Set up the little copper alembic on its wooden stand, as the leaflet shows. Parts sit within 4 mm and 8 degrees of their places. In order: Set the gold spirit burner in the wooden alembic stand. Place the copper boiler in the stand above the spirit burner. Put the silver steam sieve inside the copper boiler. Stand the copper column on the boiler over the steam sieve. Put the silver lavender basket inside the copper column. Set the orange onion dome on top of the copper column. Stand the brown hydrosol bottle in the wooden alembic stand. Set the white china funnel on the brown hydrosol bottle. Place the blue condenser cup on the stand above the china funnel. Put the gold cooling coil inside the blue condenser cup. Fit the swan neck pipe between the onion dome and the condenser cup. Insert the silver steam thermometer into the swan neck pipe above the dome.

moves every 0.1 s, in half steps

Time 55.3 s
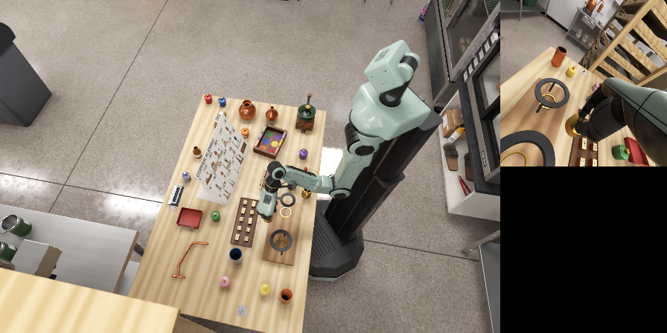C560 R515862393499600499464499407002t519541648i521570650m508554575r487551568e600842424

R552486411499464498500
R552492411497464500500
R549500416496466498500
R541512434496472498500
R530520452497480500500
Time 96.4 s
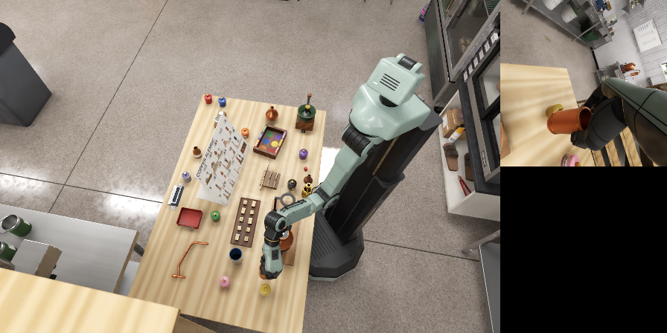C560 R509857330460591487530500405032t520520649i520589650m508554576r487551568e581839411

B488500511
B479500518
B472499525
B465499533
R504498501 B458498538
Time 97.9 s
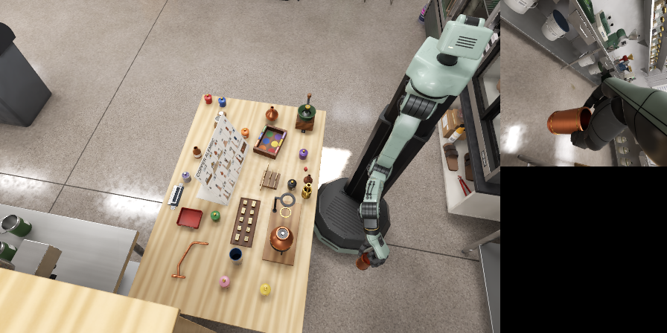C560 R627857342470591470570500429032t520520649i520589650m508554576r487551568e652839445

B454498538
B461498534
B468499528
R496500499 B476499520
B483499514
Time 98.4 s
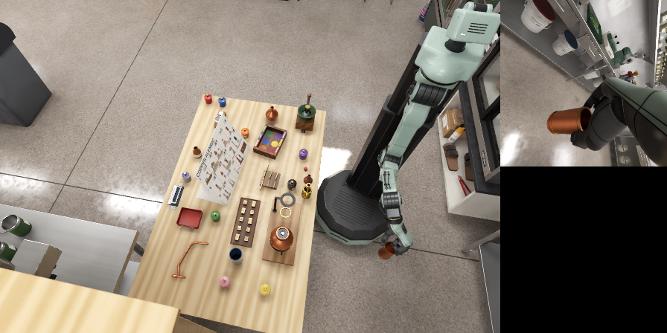C560 R652857353473591467577500437032t520520649i520589650m508554576r487551568e668839459

B491499507
hold
hold
hold
hold
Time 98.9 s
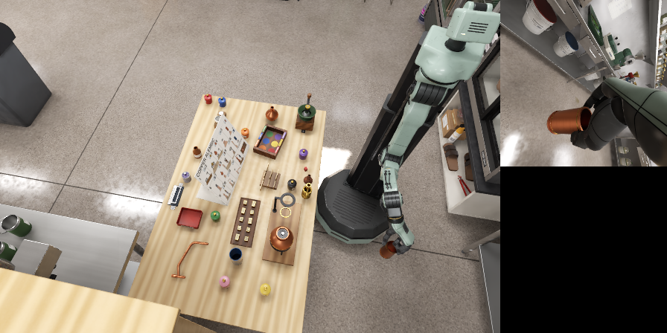C560 R653857353474591467578500437032t520520649i520589650m508554576r487551568e669839461

R500498502
hold
hold
R498496500 B500500500
R490484500
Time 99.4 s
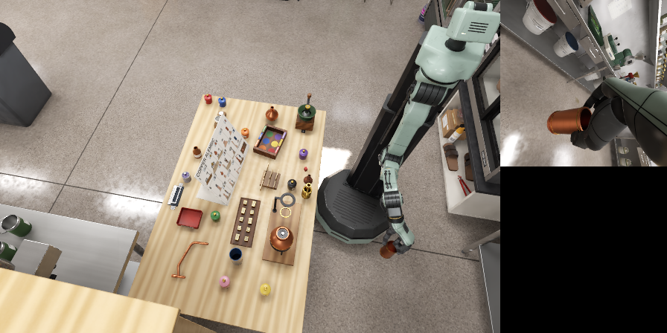C560 R653857353474591467578500437032t520520649i520589650m508554576r487551568e669839461

R478470503
R450464506500502500500
R419466507500504500500
R401470508500506500500
R395472509500506500500
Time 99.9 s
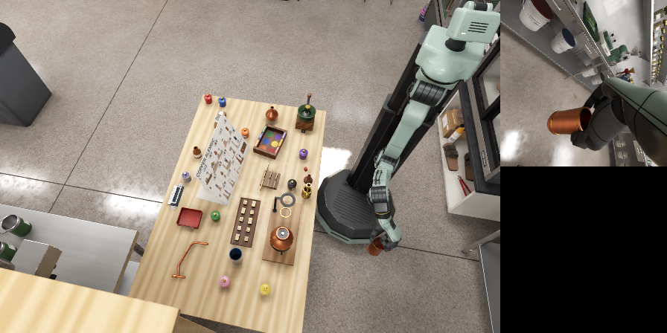C560 R634848355473591467576499435032t520520649i520589650m508554576r487551568e662837455

R396474511502506500500
R396472511502506501500
R396468511500506502500
R396468511500506502500
R398468512500506502500
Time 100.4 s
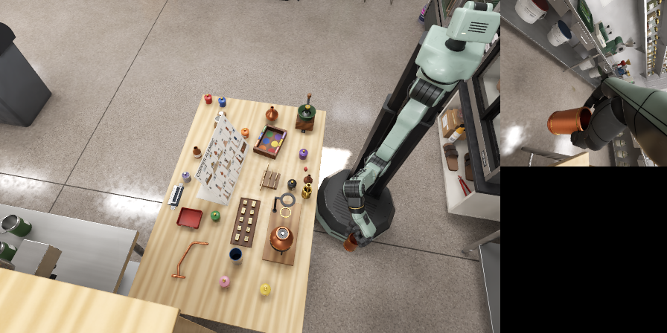C560 R605840358471591469572500431032t520520649i520589650m508554576r487551568e647831448

R398468512500506502500
R397470515500506500500
R397470515500506500500t500516497r500501500
R397470515500506502500
R397470515500506502500
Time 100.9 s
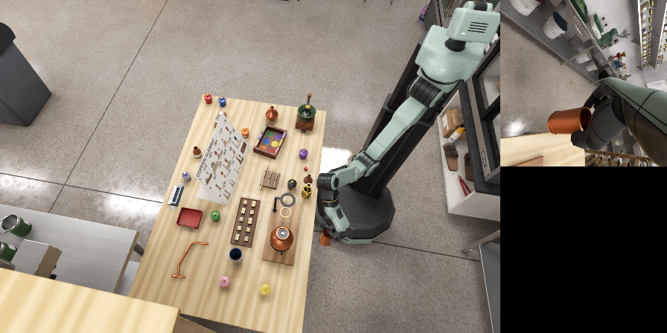C560 R576832362470591471569499427032t519520649i520589650m508554576r487552568e629822444

R399470516500506502500
R399468518500506502500
R398468519500506502500
R398468519500506502500
R399472518500506500500
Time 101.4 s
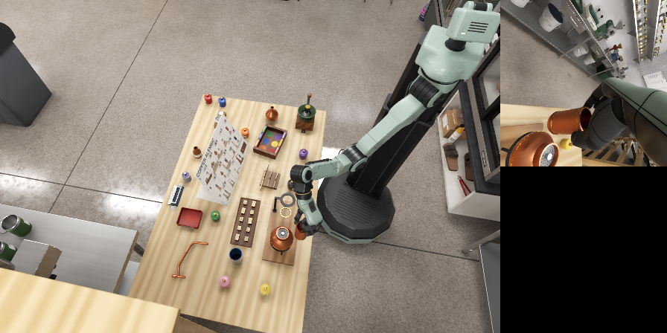C560 R547824367469591473565500424032t519520649i520589650m508554576r487552568e611807442

R403476517500506500500
R419490514500506502500
R439502511
R468510506
R488512503499502502500
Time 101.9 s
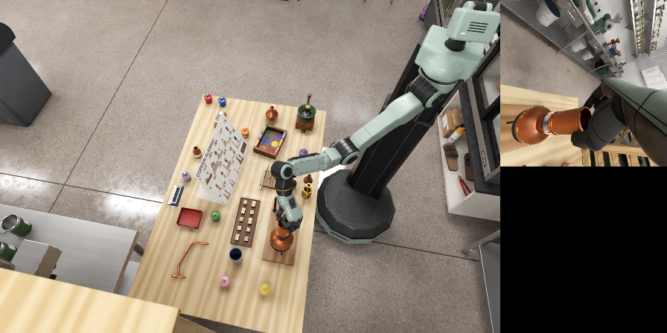C560 R530824370468591474563500422032t519520648i520589650m508554576r487552568e599793443

R500510500
hold
hold
hold
hold
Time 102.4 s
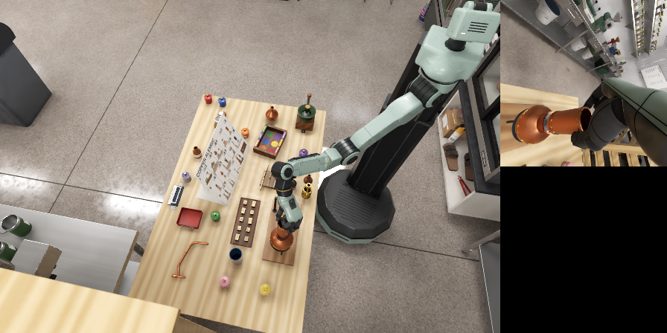C560 R530825370467591474562500422032t519520648i520589650m508554576r487552568e600794443

R502500500
R502504500
R502508500
R502510500
R502510500
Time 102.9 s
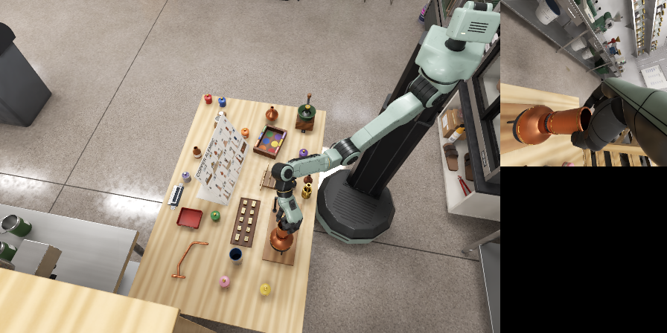C560 R530827370467591474562500422032t519520648i520589650m508554576r487552568e600795443

R500510500
R500508500
R500508500
R500508500
R500508500
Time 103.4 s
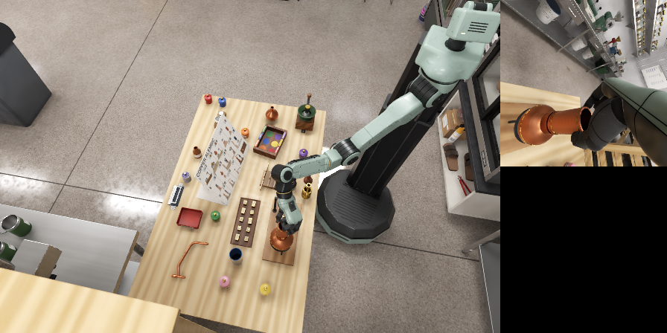C560 R530830370467591474562500422032t519520648i520589650m508554576r487552568e601796443

R500508500
hold
R502500501
hold
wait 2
Rt501509499i501491499
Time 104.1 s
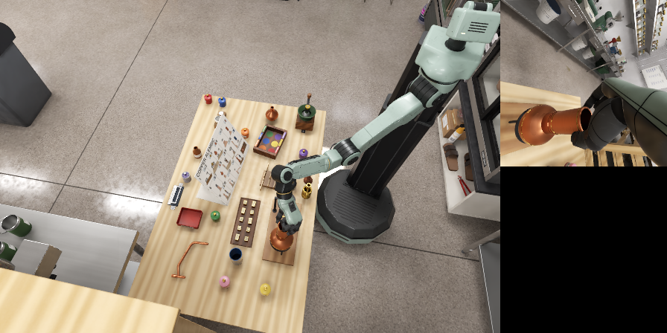C560 R530831370467591474562500422032t519520648i520589650m508554576r487552568e601796443

R500494500t500501500i500499500
R502488501t500499500i500501500
R503484503
R503482503t500499500i500501500
R505478503
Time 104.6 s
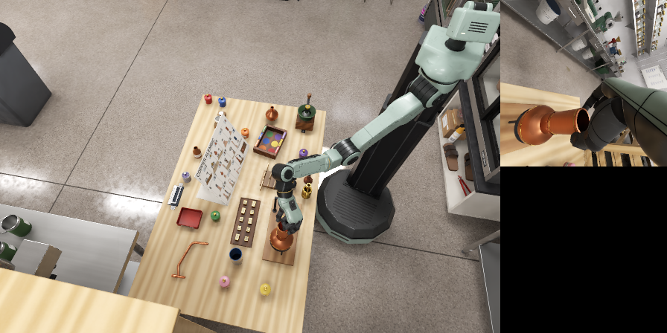C560 R530828370467591474562500422035t519518649i520591650m508554576r487552568e601796443

R505474503t500495500i500504500
R505472503t500493500i500509500m500499506r500498505
R505468503t500495500m500500507r500499506
R509464502m500500507r500499506
R520468497m500500507r500499506
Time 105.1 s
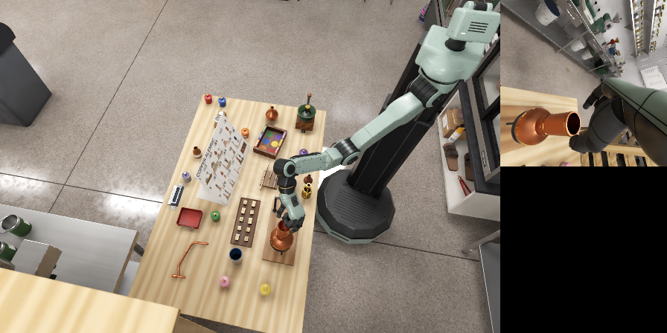C560 R532820371467591474562500422045t519512649i520600650m508553583r487550573e600795443

R535478493501498498500m500499506r500498505
R545494491501496498500r500498504
R551504490501496498500
R557512488501496496500r500500501
R561516487501496496500
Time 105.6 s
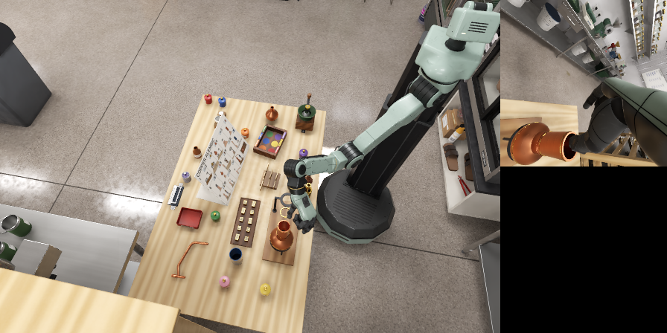C560 R545818369470592474564499423045t519512649i520600650m508552589r487548579e606802442

R562520485501496496500
R566522484501494496500
R568526483501494496500
R572528483501494496500
R576528484501494496500
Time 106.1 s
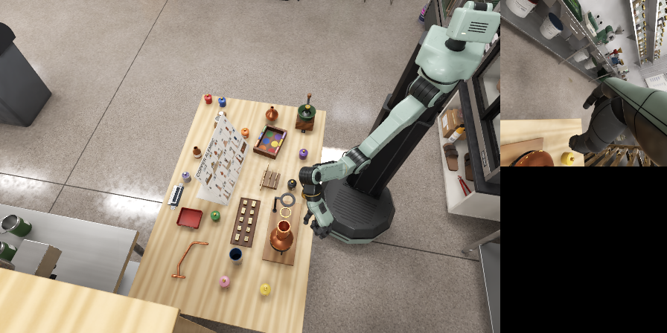C560 R563825364474593473568498426045t519512649i520600650m508552589r487548579e617811441

R580530483503494495500
R584532482503494495500
R588534481502494493500
R590536480502494493500
R592536482504494493500
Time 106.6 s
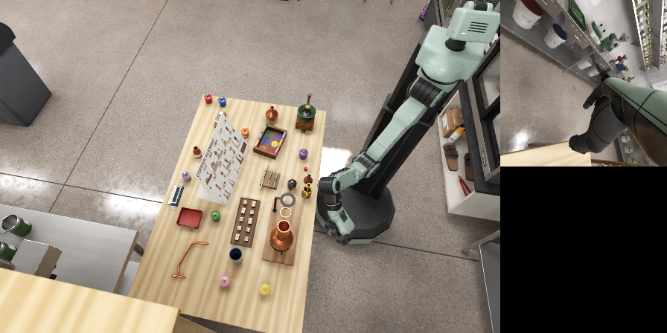C560 R587834359479594474571497430045t519512649i520600650m508552589r487548579e630821441

R594536481506494492500
R596534481506494490500
R596534481508494490500
R592534482508494490500
R581530485506496492500
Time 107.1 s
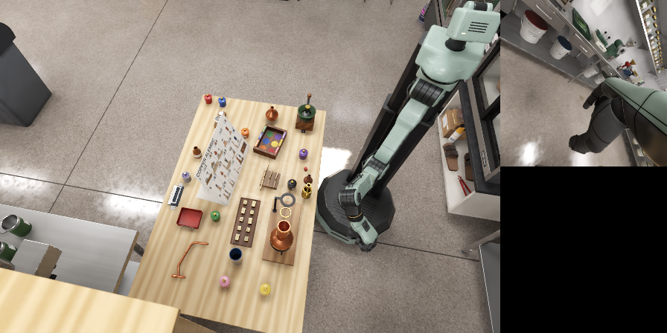C560 R614844354488597480575496434045t519512649i520600650m508552589r487548579e643827441

R563524489503496495500
R541516492
R522506497
R508502498
hold
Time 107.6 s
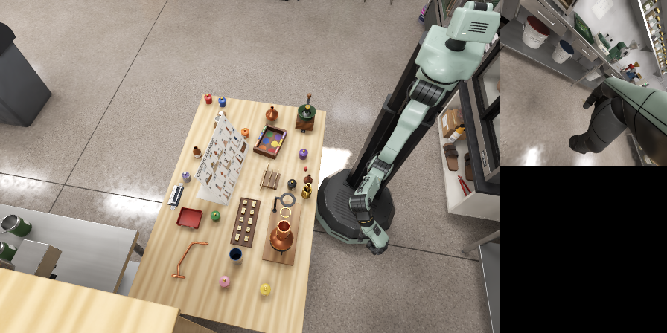C560 R624848352490598481576495435045t519512649i520600650m508552589r487548579e649829442

hold
hold
B498500500
B493500500
B485500500
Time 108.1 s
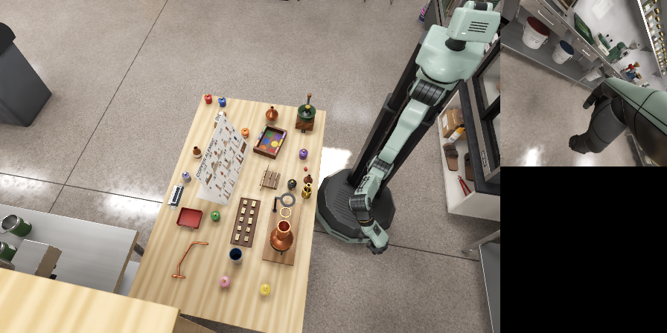C560 R625848354491598481576495435045t519512649i520600650m508552589r487548579e649829443

B476500500
B468500500
B461500499
B456500499
B451500500
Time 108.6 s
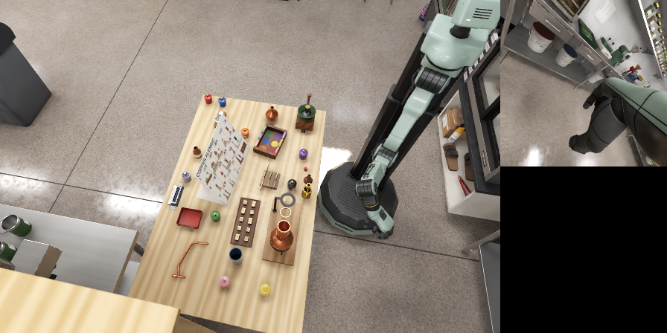C560 R635848372491598481576495435045t519512649i520600650m508552589r487548579e658829459

B446500500
B442500500
B440500500
B439500500
B438500500
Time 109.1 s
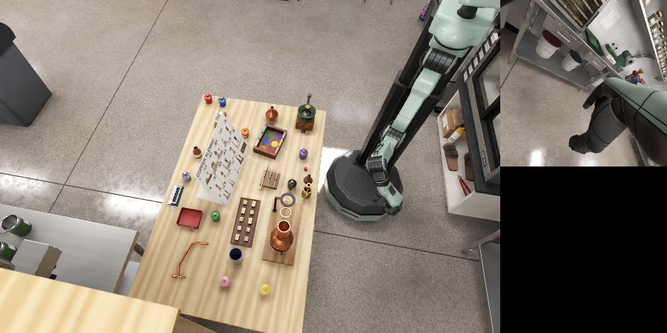C560 R652847400490598481576495435045t519512649i520600650m508552589r487548579e674829487

B439500500
B442500500
B445500500
B448500501
B453500501
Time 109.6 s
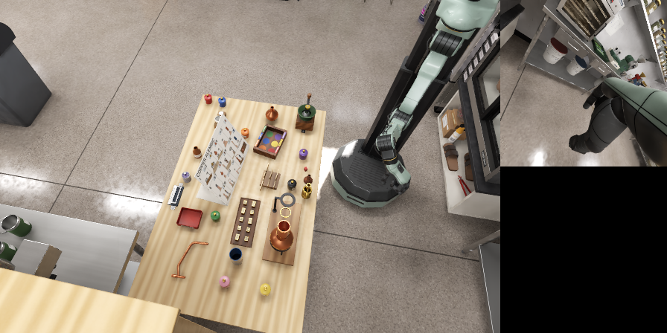C560 R667847427490598481576495435045t519512649i520600650m508552589r487548579e690829514

B460500500
B467500500
B474500500
B481500500
B489500500
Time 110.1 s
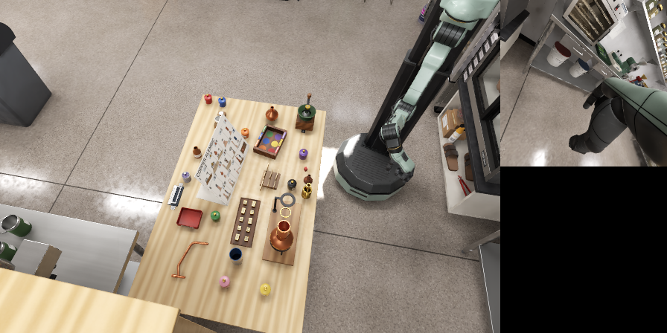C560 R674847441490598481576495435045t519512649i520600650m508552589r487548579e698829529

B495500499
B493500494
B485500486
R501498504 B475501477
R503494510 B465501468
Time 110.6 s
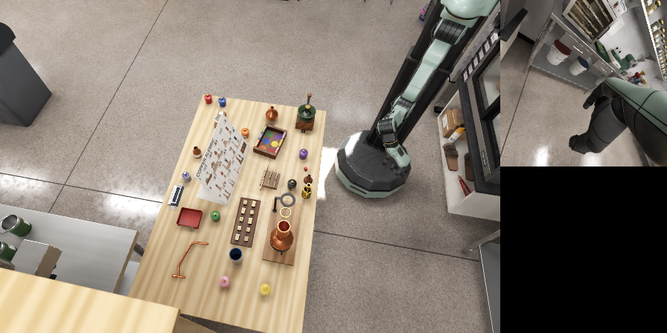C560 R671848451490598482572495431045t519512649i520600650m508552589r487548579e699829537

B457502462
B451502457
R500500500 B447502453
R500500500 B444503450
B442503447
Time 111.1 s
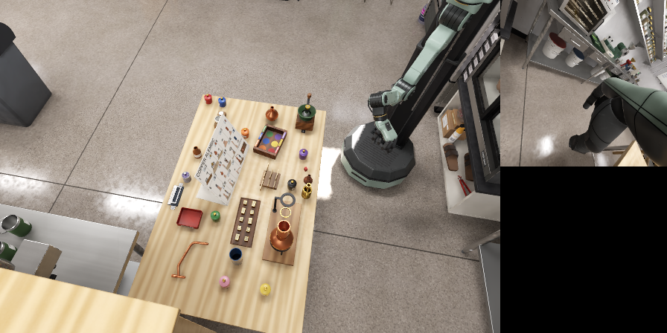C560 R663848489486598484559495419045t519512649i520600650m508552589r487548579e707829567

R501498502500502500500 B440503448
B441503449
R502500499 B445503451
B449502455
B455502461
